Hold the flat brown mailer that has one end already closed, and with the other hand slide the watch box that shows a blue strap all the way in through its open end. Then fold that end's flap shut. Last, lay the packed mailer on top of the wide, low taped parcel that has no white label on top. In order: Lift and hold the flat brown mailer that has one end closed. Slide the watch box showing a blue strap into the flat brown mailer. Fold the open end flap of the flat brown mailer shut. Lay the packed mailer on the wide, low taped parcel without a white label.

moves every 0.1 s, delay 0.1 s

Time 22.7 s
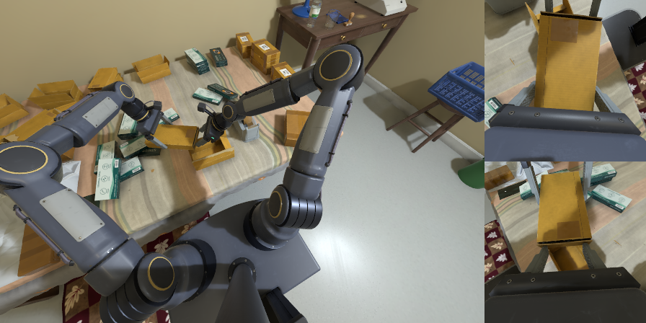C562 R449646359430571505507500600068e552559338 L416647361534594498493500400106e389575285

R498499499
R498499499
R498499499
R501500499500500500540
R505501499500500500540
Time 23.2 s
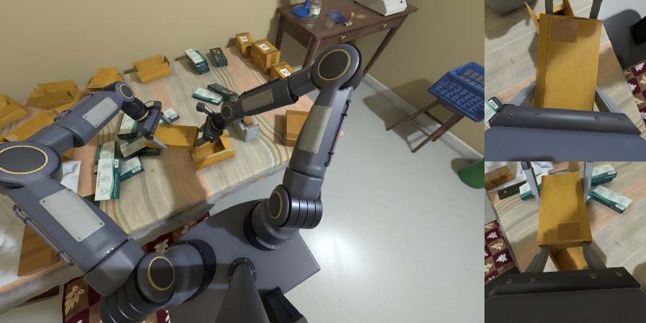C562 R448646359430571505507500600068e551559338 L416647361534594498493500400106e389575285

R508502499500500500540
R507501499500500501540
R504500499500500501537
hold
hold
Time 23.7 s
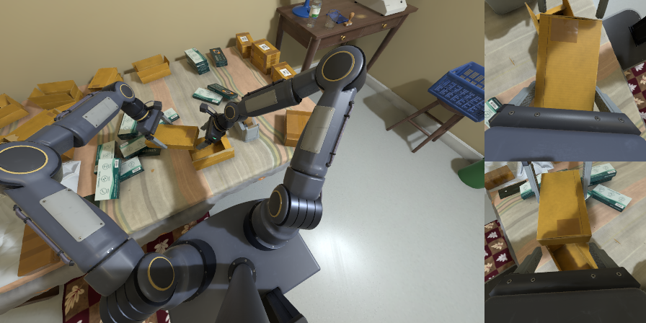C562 R451646359429570504507500600108e554560338 L416647361534594498493500400106e389575285

hold
hold
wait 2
R499499499
R497500499501500500500
R495500500
